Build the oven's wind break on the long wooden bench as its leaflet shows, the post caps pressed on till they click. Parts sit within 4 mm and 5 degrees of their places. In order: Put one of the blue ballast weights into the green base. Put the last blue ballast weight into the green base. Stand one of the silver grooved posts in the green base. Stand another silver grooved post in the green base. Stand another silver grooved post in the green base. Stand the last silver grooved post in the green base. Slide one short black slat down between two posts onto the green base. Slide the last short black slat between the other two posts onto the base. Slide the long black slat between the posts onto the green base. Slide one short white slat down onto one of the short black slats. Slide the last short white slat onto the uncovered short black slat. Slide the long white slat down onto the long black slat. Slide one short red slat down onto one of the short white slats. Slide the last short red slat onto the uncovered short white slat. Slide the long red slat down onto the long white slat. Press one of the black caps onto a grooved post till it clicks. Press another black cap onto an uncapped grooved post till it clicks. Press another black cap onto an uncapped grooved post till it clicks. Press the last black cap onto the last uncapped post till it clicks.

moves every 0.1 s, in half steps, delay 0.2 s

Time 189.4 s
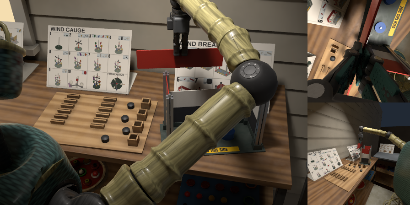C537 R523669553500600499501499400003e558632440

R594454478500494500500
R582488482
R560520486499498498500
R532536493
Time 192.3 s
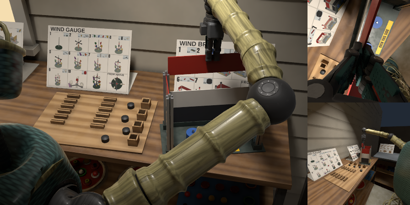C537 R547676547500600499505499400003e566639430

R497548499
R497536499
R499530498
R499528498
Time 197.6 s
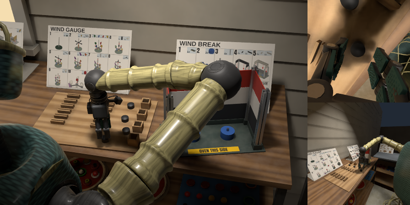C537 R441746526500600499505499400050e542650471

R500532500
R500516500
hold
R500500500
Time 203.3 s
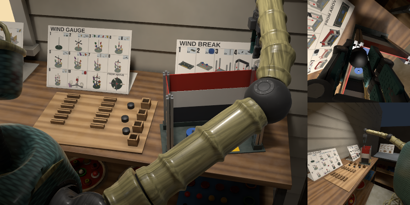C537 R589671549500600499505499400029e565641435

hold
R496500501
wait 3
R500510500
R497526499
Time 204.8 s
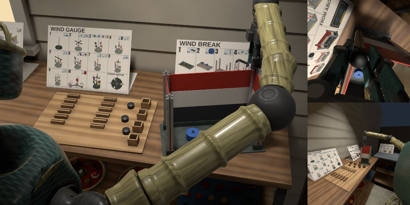C537 R589683549500600499505499400029e568646432

hold
hold
hold
R500506500
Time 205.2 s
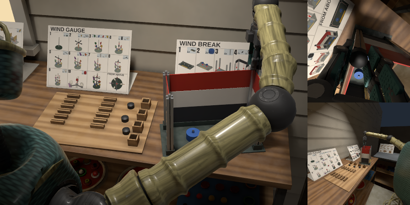C537 R589684549500600499505499400029e568646432

R500514500
R500520500
R500520500
R500528500
R501534502
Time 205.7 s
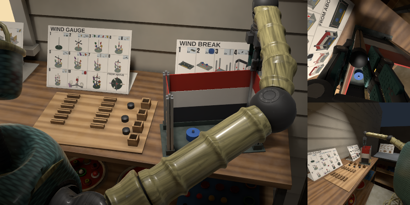C537 R589685549500600500505500400029e568647432

hold
hold
R504526502
R504520502
R501512502
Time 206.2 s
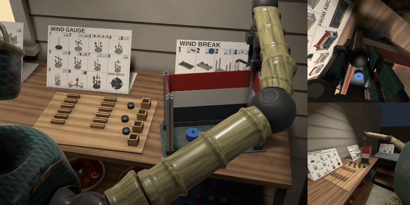C537 R589685549500600500505500400029e569647432

R501506502
R501504502
R500504500
hold
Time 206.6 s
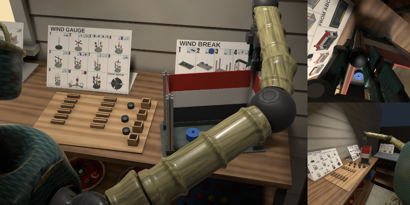C537 R589685549500600499505499400029e568647432

hold
R500500500
hold
hold
hold
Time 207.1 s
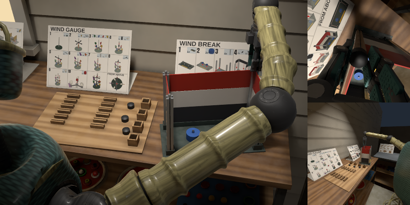C537 R589685549500600499505499400029e568647432

R498500501500500500518
hold
hold
hold
hold
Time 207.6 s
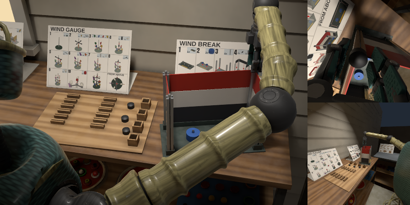C537 R589686549500600499505499400047e568647432

hold
R499488498
R499472498
R494444499
R484426501499500498503
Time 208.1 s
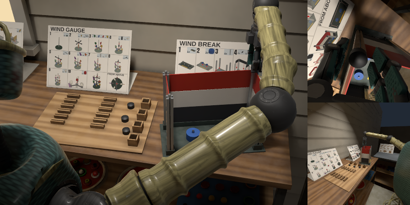C537 R590684549500600499505499400047e568646432

R452436503499502498500
R418456504500504500500
R398482505500504500500
R392496507500506500500
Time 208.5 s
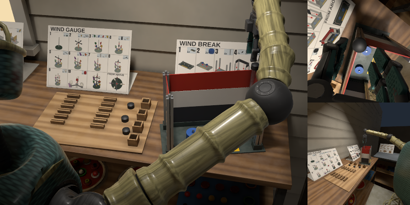C537 R583671550500600499504499400050e565639433

R387504508
R387506508501504502500
R386506506501506502500
R386504506
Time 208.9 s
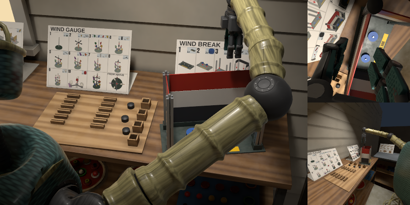C537 R557671551501600500500500400050e564636433

R387504508498504501500
R389504507498506501500
R389506507e482492527
R388506505501504502500
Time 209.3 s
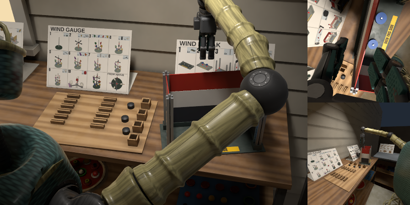C537 R533672553501600499496499400050e560633437

R387508508501506502500
R389508507498506501500
R392520507498504501500
R401536506501506502500
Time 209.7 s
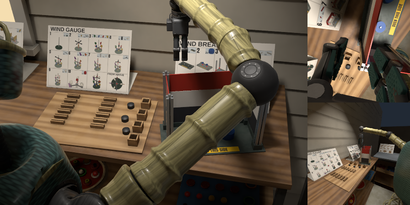C537 R512673554501600500493500400050e554630443

R411560504501506502500
R423576503501506502500
R433588504
R440590504501504502500
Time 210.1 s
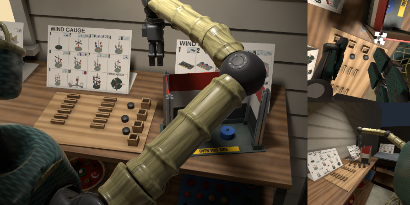C537 R490685555501600500488500401050e550631451

R443592504498506501500
R445594503498506501500
R443594504501504502500e487536538
R443594502501504502500e487540538
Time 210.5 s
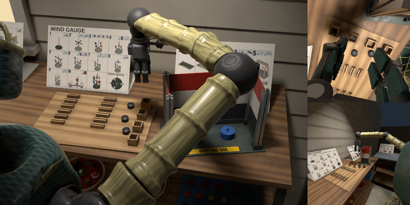C537 R479702556501600499485499401050e547636459

R445594503500506500500e482538541
R445592503500506500500
R449588503
R460580501501502502500
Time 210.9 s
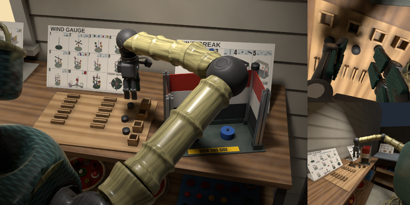C537 R467723556501600499481499402050e543644468

R477560501
R489536502
R497516499
hold
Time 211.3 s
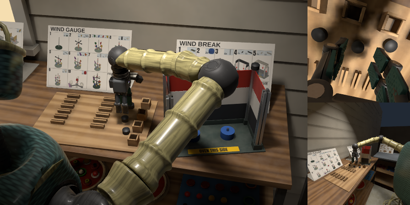C537 R460738557500600499480499402050e540650473

hold
hold
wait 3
R502500499
hold
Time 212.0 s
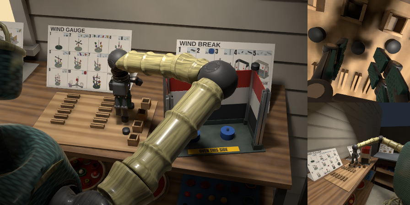C537 R459739557500600499480499402050e540650473

hold
hold
R498512501
R499528503
R501544502
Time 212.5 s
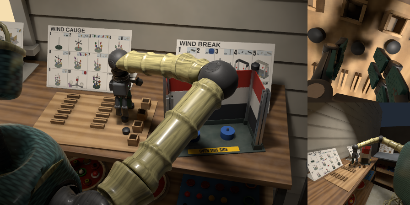C537 R460739557500600499480499402050e540651473

R500550500
R499544498
R498532501
R500518500
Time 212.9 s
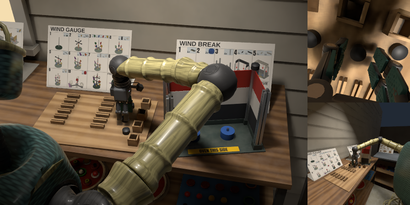C537 R460749557500600499480499402050e540655475

hold
hold
R498498501502502499460
R498500501500502500460
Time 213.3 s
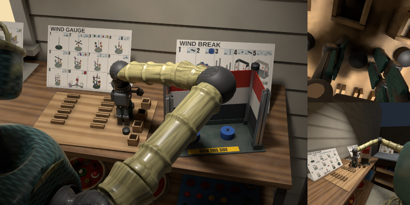C537 R460752557500600499480499402050e540657475

R499500498500500500460
R500500500500500500470
R500500500
hold
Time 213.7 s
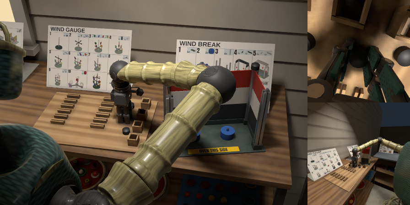C537 R460752557500600500479500402029e540656475

hold
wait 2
R500488500
R502472499
R511446495500498500500
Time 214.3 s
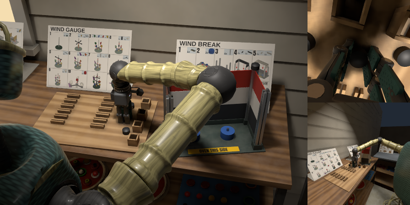C537 R460750557500600500479500402029e540656475

R523426492
R537410487500496500500
R543406486
R545402484499496498500e528462452
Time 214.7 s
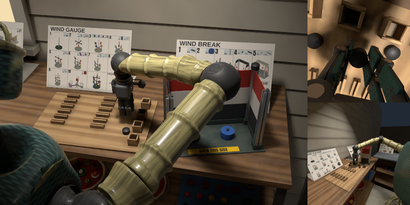C537 R465737555500600500481500402029e543649469

R545404484499494498500
R547404483
R547402483498496501500
R545402484498496501500
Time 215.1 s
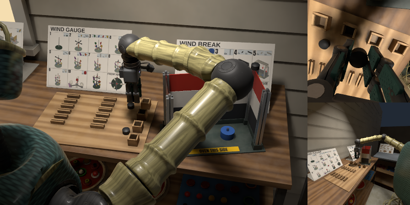C537 R475716552500600500484500401029e549641459

R546404486499496498500
R545404484499496498500
R547404483499494498500
R553408482
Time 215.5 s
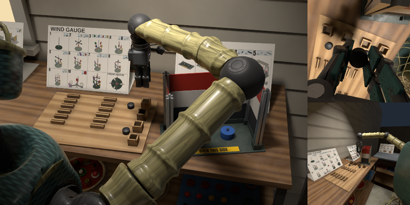C537 R486692548500600500488500401029e552633449

R560418479500496500500
R574432475500496500500
R588448470500494500500
R596470467e537514447
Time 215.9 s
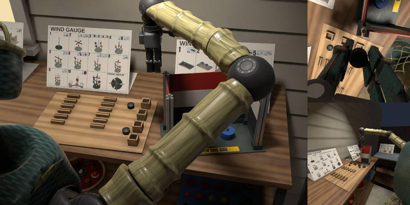C537 R500676543500600500491500400029e556628439

R600484467499496498500
R602492466499496498500
R601492464499496498500
R599492465499496498500
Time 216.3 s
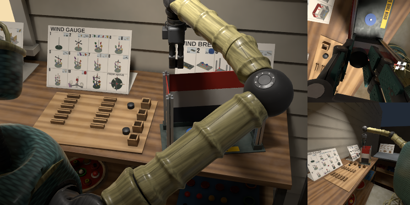C537 R519673537500600500494500400029e564632426

R602492466499494498500
R602492466
R602492466500496500500
R600492467500496500500e522524454
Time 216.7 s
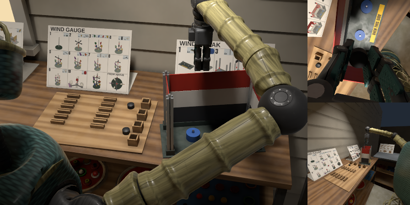C537 R541671529500600499498499400029e570636414

R600492467499496498500e519524461
R602494466499496498500
R599492465499496498500
R599490465499496498500
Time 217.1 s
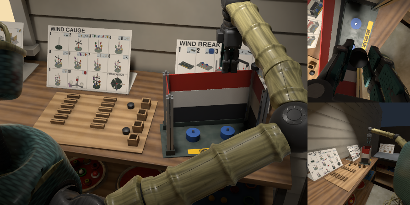C537 R563669522499600499501499400029e575640405

R600492467501496497500
R591496471502496499500
R579502474499496498500
R548512482
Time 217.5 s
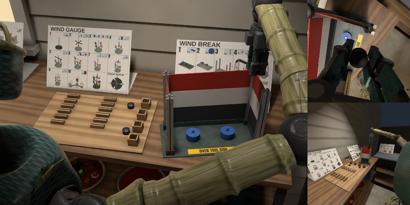C537 R587668513499600500504500400029e577643398

R518520495
R503514501
R498504501502500499500
hold
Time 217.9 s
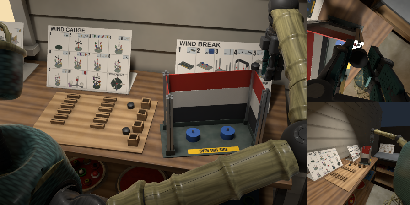C537 R592671512500600499505499400029e578645397

hold
hold
hold
hold
R496498501
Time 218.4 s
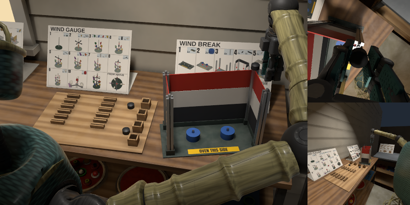C537 R592671512500600500505500400029e578645396

hold
hold
hold
R498512501
R498526501
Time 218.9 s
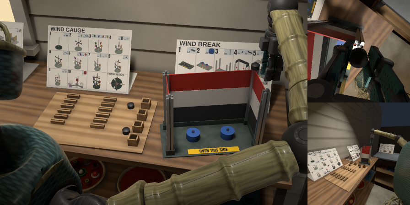C537 R591671512500600500505500400029e578645396

R500540500
R499544498
R497536499
R497524499
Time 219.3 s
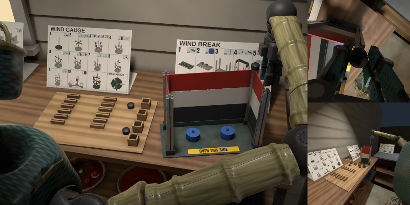C537 R591680512500600499505499400029e579648395

R498516501
R498512501
R498508501
hold
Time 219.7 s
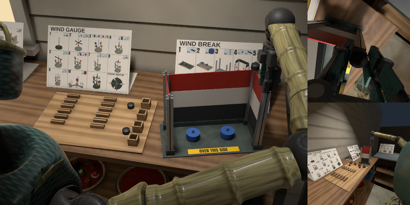C537 R591683512500600500505500400029e580649394

R499498498
hold
hold
hold
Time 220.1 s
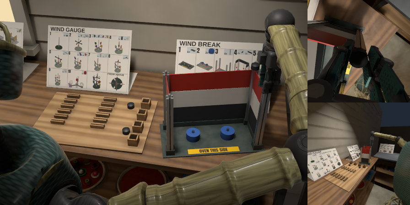C537 R591684512500600500505500400029e580649394

R498506501
R498512501
R498518501
R498520501e504514499
R498528501
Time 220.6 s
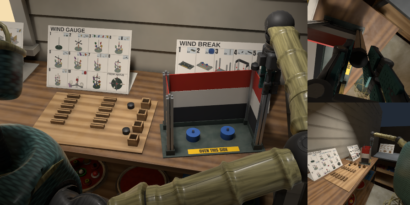C537 R591685512500600500505500400029e580650394

R501532502
R503532501
hold
R504524502
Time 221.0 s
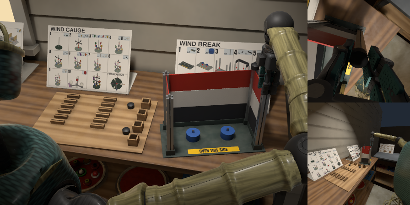C537 R591686512500600501505501400029e580651394

R502516503
R501508502
R500502500
R500500500
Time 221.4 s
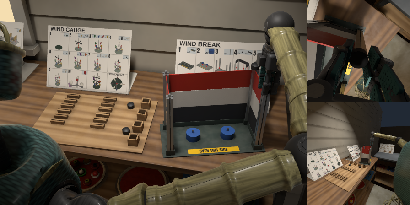C537 R591686512500600500505500400029e580651394

hold
hold
R498500501499500498518
hold
hold
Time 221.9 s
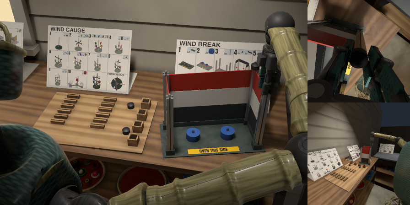C537 R591686512500600500505500400029e580651394

hold
hold
hold
hold
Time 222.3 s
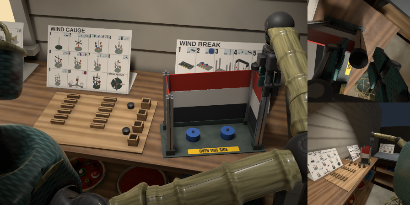C537 R591686512500600500505500400047e580651394

hold
Re493478497
Re488462493
Re487458494
R497498499e486460497
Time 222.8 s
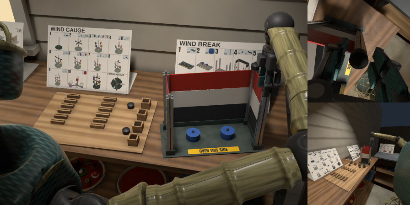C537 R591686512500600500505500400047e579647394

Re484458498
Re483456499
Re483458499
Re484464501
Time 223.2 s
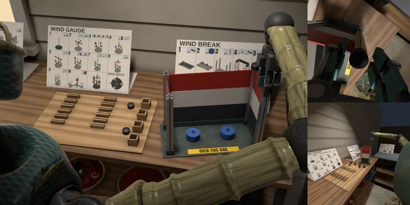C537 R591686512500600500505500400047e575638393

hold
hold
hold
R498488501
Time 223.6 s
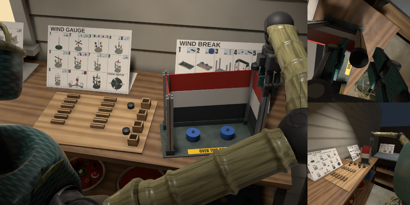C537 R591686512500600500505500400047e573633393

R497470502
R494444502
R486428504498500501503
R457438522
